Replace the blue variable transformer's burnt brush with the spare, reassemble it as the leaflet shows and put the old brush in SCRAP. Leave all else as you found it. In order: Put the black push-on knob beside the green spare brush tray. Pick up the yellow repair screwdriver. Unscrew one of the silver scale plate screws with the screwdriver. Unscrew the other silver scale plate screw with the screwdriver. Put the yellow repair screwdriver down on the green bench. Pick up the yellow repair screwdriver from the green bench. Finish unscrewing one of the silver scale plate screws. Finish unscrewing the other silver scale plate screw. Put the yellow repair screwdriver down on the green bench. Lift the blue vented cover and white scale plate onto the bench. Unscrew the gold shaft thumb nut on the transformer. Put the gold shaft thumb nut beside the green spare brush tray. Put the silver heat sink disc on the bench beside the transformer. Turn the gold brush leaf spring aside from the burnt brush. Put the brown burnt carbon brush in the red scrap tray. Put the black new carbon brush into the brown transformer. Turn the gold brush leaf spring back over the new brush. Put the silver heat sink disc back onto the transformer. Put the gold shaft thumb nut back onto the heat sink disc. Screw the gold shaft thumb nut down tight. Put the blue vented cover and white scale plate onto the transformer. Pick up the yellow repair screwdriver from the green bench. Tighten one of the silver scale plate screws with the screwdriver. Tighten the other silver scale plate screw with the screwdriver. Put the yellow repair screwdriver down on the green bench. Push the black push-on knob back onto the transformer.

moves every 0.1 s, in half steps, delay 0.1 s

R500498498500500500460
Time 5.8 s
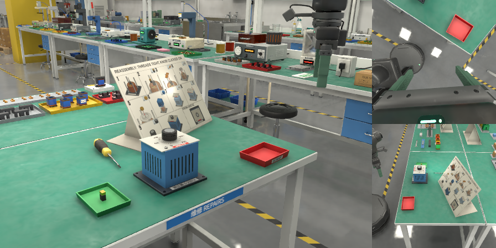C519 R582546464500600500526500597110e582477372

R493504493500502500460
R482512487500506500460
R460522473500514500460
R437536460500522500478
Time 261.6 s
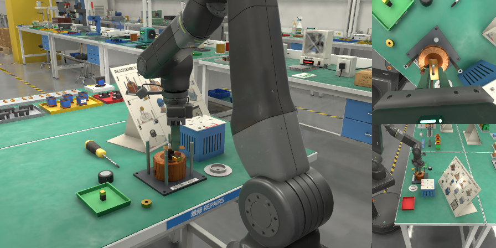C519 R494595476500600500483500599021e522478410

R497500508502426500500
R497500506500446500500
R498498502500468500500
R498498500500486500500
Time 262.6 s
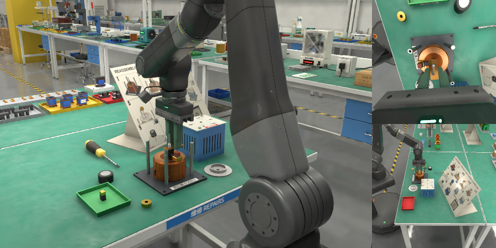C519 R493595478500600500436500577021e521479411

hold
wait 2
R500498498
R500494498
R500490498500506500500
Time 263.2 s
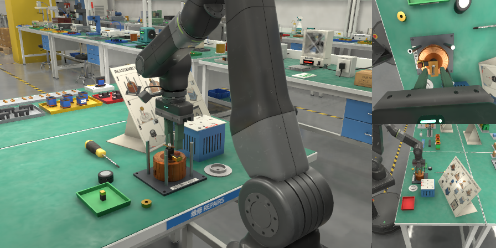C519 R493595478500600500436500577031e521479411

R503486496500518500500
R505486495500538500500
R507488491502562500500
R510492487500582500500
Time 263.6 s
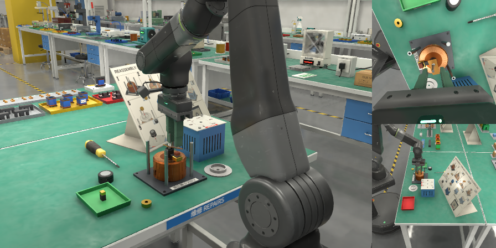C519 R493592478500600500454500589031e522478410

R511496483500596500500
R511498480500602500500
R508500475500602500500
R504500472500596500500
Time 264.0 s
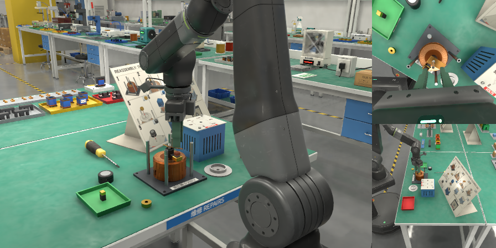C519 R496592474500600500523500597031e525477407

R500500474500588500500
R497502477500570500500
R496508485500544500500
R497512491500522500500
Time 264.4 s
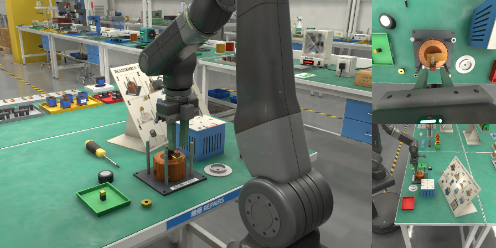C519 R496592469500600500573500568031e526476404

R498516498500510500500
R500516498
R500516498
R500510498
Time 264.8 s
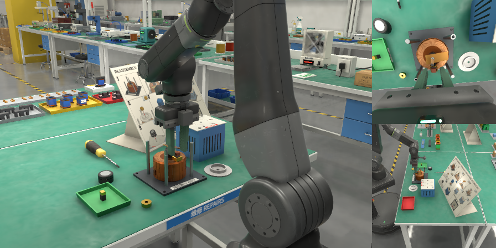C519 R495596469500600500578500563031e525476405

R500506498
hold
hold
hold
R500498500500500502469
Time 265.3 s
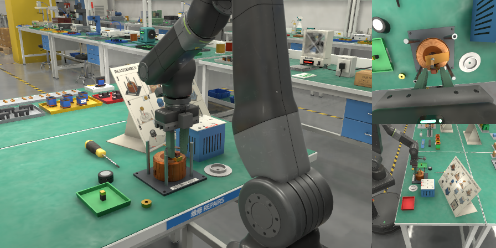C519 R495597469500600500578500563031e524477406

hold
hold
hold
hold
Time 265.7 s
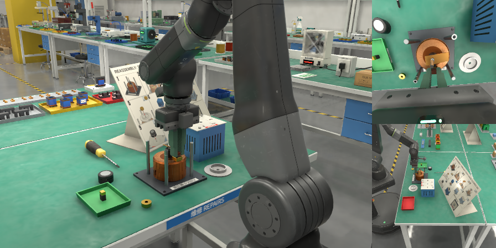C519 R495597469499600500578501563012e524477406

R500500498
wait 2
R500494498
R500488498
R500476498
R500462498
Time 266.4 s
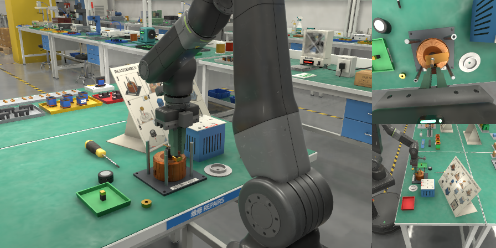C519 R495596469499600500578501563012e525477405

R500452498
R500446498
R504448501
R507450505
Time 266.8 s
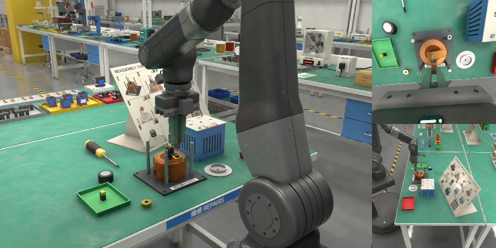C519 R495586469499600500578501563012e529475400

R524458514
R548470528
R572486544
R589496554
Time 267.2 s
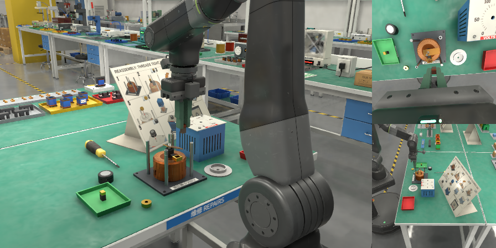C519 R501578472499600500578501563012e532474397

R598508560
R600520560
R596534558
R594546557
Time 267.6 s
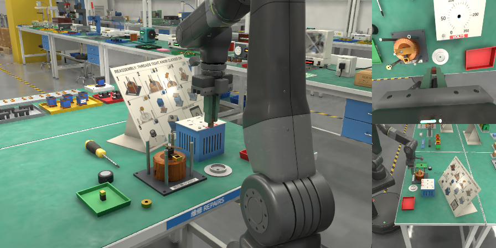C519 R521579485499600499578502563012e534475405

R592556557
R591560555
R589560554
R589560552502498498500
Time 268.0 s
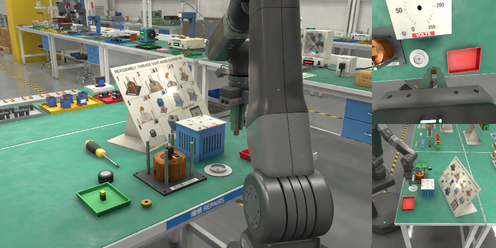C519 R540590498499600499578501563012e537480421

R583554550
R570546541
R550534530
R529522519
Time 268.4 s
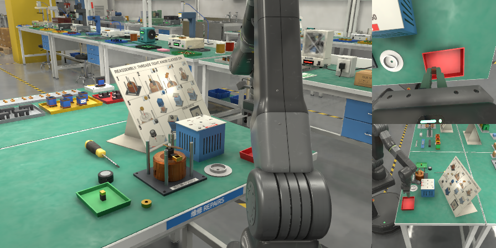C519 R558602508499600500577501564012e543487436

R517510511
R508504503
R502502500
hold
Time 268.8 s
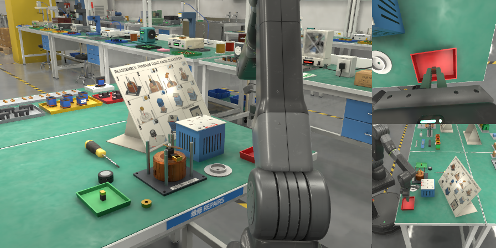C519 R563605512499600500577500564012e545490440

hold
hold
R502504498
R505512497
R505520497
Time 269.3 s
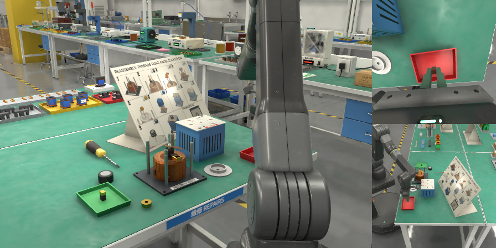C519 R563606512499600500577500564012e545490441

R502524498
R500522500
R498518498
R498512498
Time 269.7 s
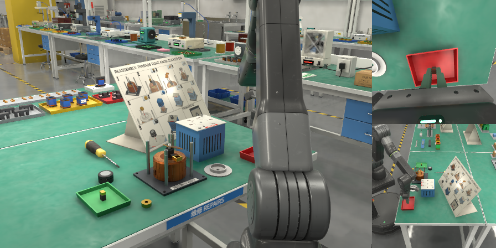C519 R564611512499600500577501564012e545492443

R498506500
R500502500
hold
hold
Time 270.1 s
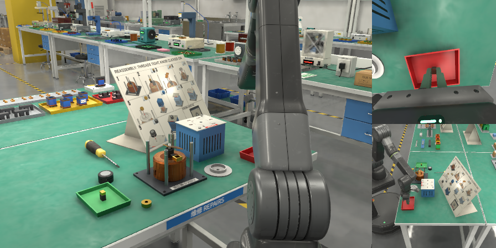C519 R563612512499600500577500564012e545492444

hold
R498500498500500500522
hold
hold
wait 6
